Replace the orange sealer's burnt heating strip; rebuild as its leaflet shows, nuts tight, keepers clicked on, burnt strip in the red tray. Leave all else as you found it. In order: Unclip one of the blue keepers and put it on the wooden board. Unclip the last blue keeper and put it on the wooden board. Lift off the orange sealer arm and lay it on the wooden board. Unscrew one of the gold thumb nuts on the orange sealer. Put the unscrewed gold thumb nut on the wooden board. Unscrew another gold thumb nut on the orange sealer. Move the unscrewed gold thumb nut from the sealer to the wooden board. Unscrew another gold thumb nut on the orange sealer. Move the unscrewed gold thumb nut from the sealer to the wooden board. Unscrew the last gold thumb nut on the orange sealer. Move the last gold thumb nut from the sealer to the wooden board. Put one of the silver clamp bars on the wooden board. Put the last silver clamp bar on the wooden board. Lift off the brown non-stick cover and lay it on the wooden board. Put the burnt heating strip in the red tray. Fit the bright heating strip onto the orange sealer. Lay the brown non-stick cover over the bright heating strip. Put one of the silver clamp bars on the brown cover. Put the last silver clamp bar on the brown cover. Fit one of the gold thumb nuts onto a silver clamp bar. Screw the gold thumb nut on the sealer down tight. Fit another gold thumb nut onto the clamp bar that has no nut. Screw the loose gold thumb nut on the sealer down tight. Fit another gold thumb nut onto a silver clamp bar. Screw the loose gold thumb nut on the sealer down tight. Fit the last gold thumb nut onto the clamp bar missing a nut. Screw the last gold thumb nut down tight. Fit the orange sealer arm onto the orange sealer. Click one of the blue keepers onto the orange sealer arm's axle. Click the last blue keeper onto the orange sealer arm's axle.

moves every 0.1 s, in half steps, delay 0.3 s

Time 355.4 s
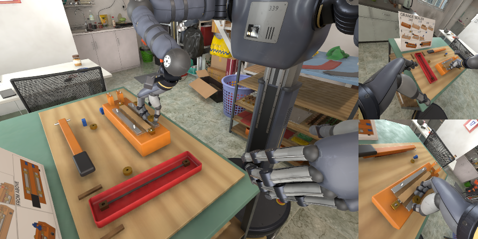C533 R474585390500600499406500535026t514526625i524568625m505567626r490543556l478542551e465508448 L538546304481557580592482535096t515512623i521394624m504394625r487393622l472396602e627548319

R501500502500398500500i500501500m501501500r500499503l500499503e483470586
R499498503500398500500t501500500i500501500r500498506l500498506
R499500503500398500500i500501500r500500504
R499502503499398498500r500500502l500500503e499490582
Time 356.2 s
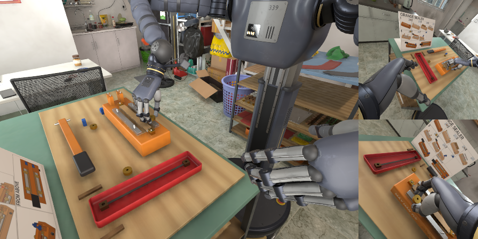C533 R475586391499600501465500406028t515525625i523568625m506568626r490541563l478540558e460497480 L538546304481557580592482535096t515512623i521394624m504394625r487393622l472396602e627549318

R497500499500478500500
R499502503499478498500r500499501
R498500501500480500500r500499501
R500500500500478500500
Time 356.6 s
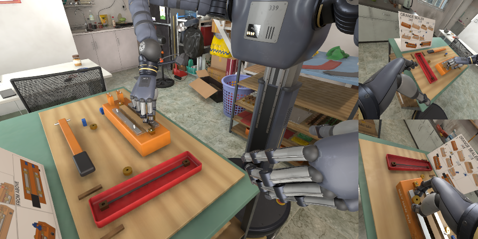C533 R474585390500600500488500401028t515525625i523568625m506568626r490541565l479539559e461491478 L538546304481557580592482535096t515512623i521394624m504394625r487393622l472396602e627549318

R500500500500478500500e511460467
R500498500500480500500e507478480
R500500500500480500500
R498500501500478500500e493520513
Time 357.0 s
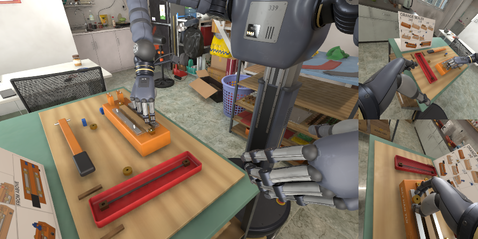C533 R474585391500600500505500400028t515525625i523568625m506568626r490540566l478539559e463483473 L538546304481557580592482535096t515512623i521394624m504394625r487393622l472396602e627549319

R500500500500478500500
R500500500500478500500
R501500502500478500500
R500500500500478500500
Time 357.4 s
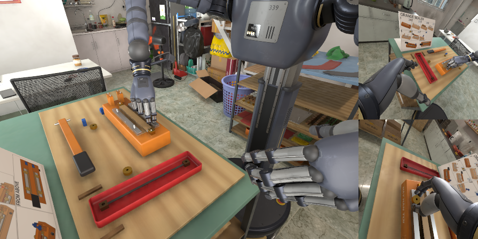C533 R474585390499600500521500402028t515525625i523568625m506568626r490540566l478539559e462488475 L538546304481557580592482535096t515512623i521394624m504394625r487393622l472396602e627549319

R500500500500478500500
R500500500500478500500
R500500500500480500500
R501500502500470500500
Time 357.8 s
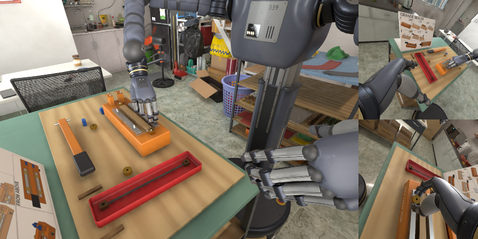C533 R474585390499600500537500407028t515525625i523568625m506568626r490540566l478539559e460498480 L538546304481557580592482535096t515512623i521394624m504394625r487393622l472396602e627549319

R501500502500444500500e497542481
R500500500502422499500
R499500498502408499500e501534438
R500502500500400500500
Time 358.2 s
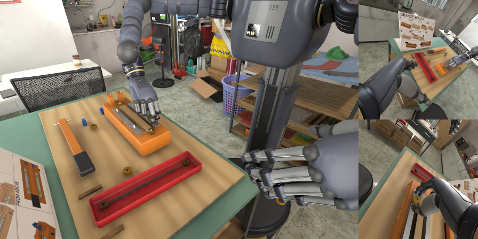C533 R474585391499600500561501421028t515525625i523568625m506568626r490540566l478539559e460505480 L538546304481557580592482535096t515512623i521394624m504394625r487393622l472396602e627548319

R502500499500396500500e511518410
R502498499500400500500
R500500500500422500500e516498428
R500502500503450501500
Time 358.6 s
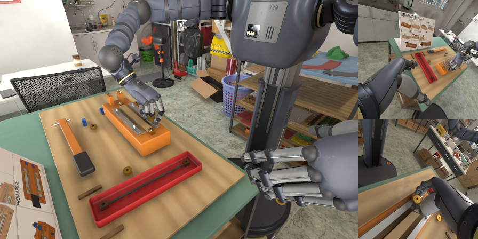C533 R474585391500600500599500483028t515525625i523568625m506568626r490540566l478539559e461511464 L538546304481557580592482535096t515512623i521394624m504394625r487393622l472396602e627548319

R498500501501476502500
R498500501501492502500
hold
R500500500
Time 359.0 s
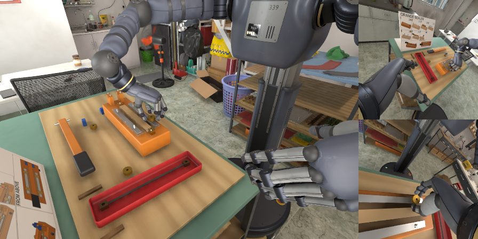C533 R474585390500600499597500525028t515525625i523568625m506568626r490540566l478539559e463512453 L538546304481557580592482535096t515512623i521394624m504394625r487393622l472396602e627548319

Rt500504500i500497500m500496500
Rt500506500i500495500m500494500
R500500500500502500500m500494500
R500500500500504500500t500500499i500495500m500494500
R500502500500506500500t500504499i500499500m500497499
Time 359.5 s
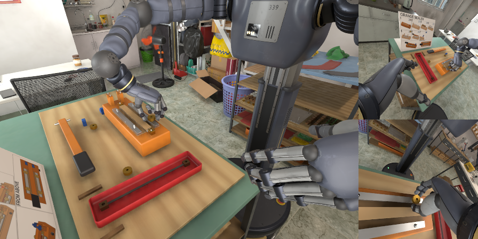C533 R474585391500600500597500525024t515527625i523567625m506566626r490540566l478539559e463511453 L538546304481557580592482535096t515512623i521394624m504394625r487393622l472396602e627548319

R500502500500518500500t501509498i500497499m500496498r500500498l500500499
R498500501500534500500t501515496i499496498m499494496r500500497l501500497
R498500501500562500500t501515496i499495498r500500497
R500500500498588501500m499492497r500500497l501501497e484492579
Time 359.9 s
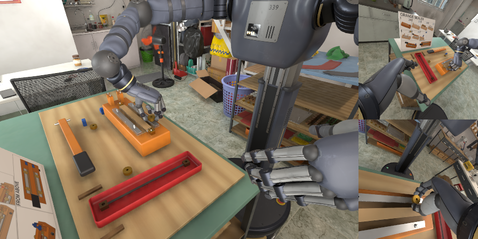C533 R474585390500600500598500521021t515527625i524564626m507563626r490540566l478539559e463512454 L538546304481557580592482535096t515512623i521394624m504394625r487393622l472396602e627548319

R501500502498598501500i499494499r500500497
R501500502500600500500r500500497l500500498e493476583
R500500500500596500500t503513496r500500497l500500498
R500500500498590501500e502454554
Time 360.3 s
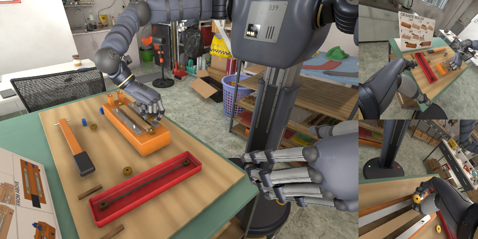C533 R474586391499600500595501468019t514530624i524564625m506563625r490540562l479540556e460510470 L538546304481557580592482535096t515512623i521394624m504394625r487393622l472396602e626549318

R500500500497572499500r500501497l500501498
R500500500497544499500
R500500500500526500500
R502500499500520500500r499501499l500501499
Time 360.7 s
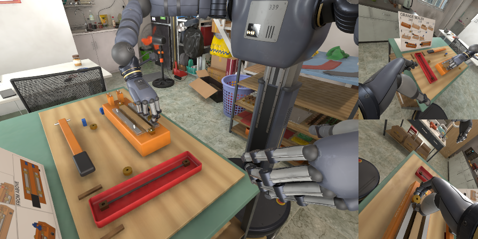C533 R474586391499600500552501414018t515529624i524563625m505563626r490540559l479540553e460502481 L538546304481557580592482535096t515512623i521394624m504394625r487393622l472396602e627549318

R502500499500520500500
R500500500501522502500e506458477
R500500500501522502500i499495498m501494497r500502499l500500499e509444470
R502500499500520500500
